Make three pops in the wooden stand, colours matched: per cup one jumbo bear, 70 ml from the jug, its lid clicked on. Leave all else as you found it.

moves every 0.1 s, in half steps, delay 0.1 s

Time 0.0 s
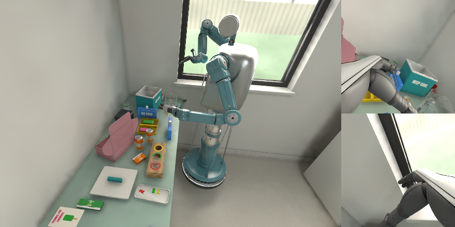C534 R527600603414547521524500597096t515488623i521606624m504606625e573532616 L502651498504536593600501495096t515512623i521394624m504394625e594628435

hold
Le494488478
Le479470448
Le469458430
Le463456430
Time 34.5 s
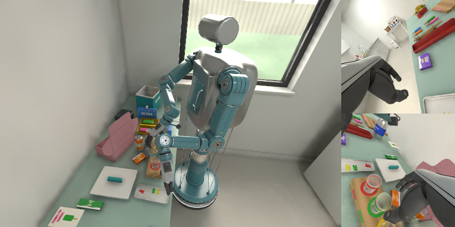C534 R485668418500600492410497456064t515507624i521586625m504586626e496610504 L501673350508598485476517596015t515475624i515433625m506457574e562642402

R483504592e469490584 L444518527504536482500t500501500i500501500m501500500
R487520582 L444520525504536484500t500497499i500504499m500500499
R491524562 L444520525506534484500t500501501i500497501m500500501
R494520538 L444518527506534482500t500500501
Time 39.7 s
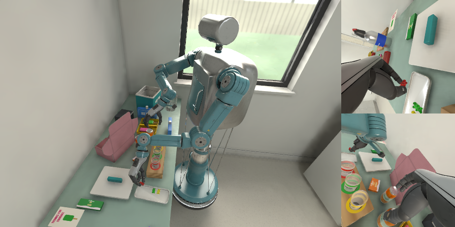C534 R477654448498599490408494460066t515506624i521588625m504587626e486601534 L470683365532592476559500581003t515466624i516441626m507455565e541635398

R455424547488528512500 L518408542500516498500t501493498
R451424547486530514500 L527428560500520500500t501492498i501508498m500500499
R451426545486530514500 L537458578500528500500i501509497
R453426545486530512500 L543482589500534498500m500499498
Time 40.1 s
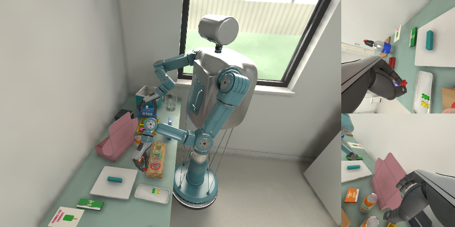C534 R467637458486597482404482481066t515506624i521588625m504587626e484595543 L474667375528592472569501572002t515466624i516442626m507456565e547637398

R453426545486528512500 L545494593500534498500
R453426545486528514500e492454528 L539498584500530498500i501507498
R453428545488530514500e486430522 L531500566500524500500
R458436538490526512500e488422516 L518502540500514500500
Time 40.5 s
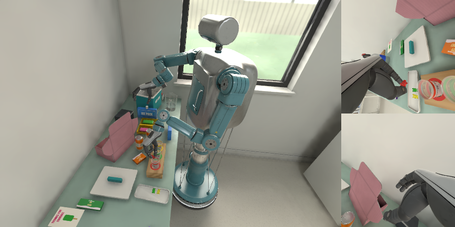C534 R457622467472593476404472503066t515506624i521588625m504587626e483588550 L483665393522591466584500554003t515466624i516442626m507455564e558641401

R466450528492520508500e494444514 L508502516500506500500i501507498m500500499
R480470516494512506500e498472508 Lt501495499i500504499m500501500
R490488508 Lm500501502
Li501504499m500501503
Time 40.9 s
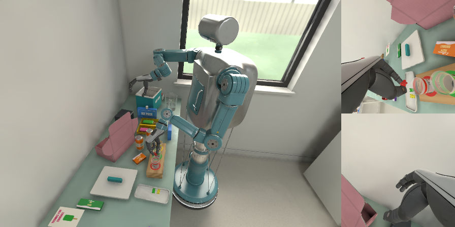C534 R451612472464590475407467517066t515506624i521588625m504587626e482577553 L485665397520591464587500550003t515466625i516442626m507455564e562642402

Lm500501503
hold
L500502500
L500514500
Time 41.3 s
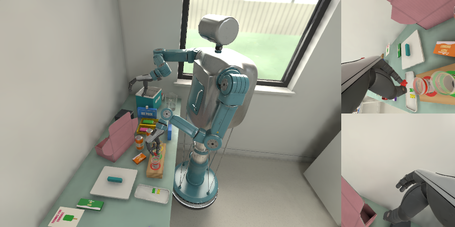C534 R451612472464590475407467517066t515506624i521588625m504587626e482576553 L485665396520591465587500550002t515466625i516441626m507457567e561642402

L500528502
L500536502
L500538500
L500536500
